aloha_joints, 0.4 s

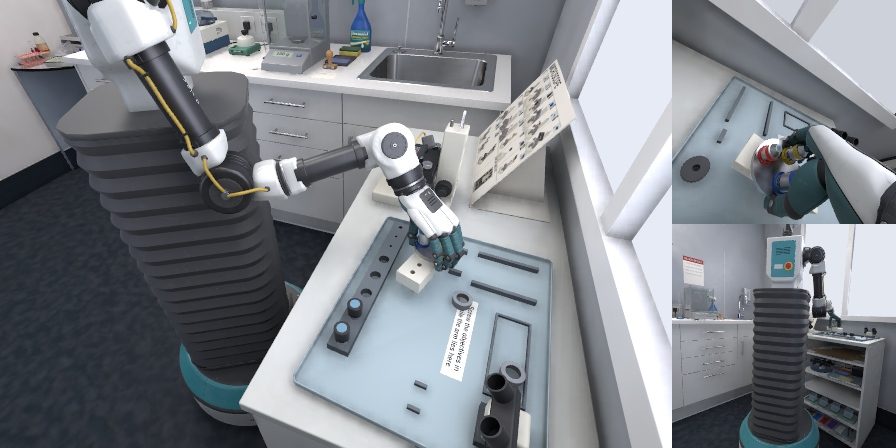R joints 11 6 92 -23 -81 51, 474 -350 899, -1 0 -100, 61 -79 0, 67, tips 16 8 125, 21 92 125, 4 86 126, -12 83 122, -27 86 109. Torso joints 449. Base. Camera 224 -801 1382, 11 76 -65, 99 -16 -3
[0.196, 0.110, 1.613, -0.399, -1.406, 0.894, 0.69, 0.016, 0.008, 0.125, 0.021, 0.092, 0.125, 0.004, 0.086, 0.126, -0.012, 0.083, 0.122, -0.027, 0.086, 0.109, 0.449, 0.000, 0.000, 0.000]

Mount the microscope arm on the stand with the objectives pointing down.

[0.058, 0.390, 1.754, 0.078, -1.230, 0.512, 0.54, 0.017, 0.036, 0.121, 0.020, 0.072, 0.124, 0.005, 0.078, 0.124, -0.012, 0.084, 0.122, -0.027, 0.086, 0.109, 0.449, 0.000, 0.000, 0.000]
